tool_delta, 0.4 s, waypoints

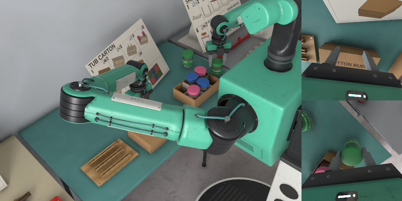R 260 956 1264, 0 100 -1, 99 0 11, 54. L -103 951 961, 1 100 0, 70 0 71, 64. Base. Camera 1028, -4 68 73, 100 7 0

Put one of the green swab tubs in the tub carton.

R487492436500500501495 L500500500 B500500500
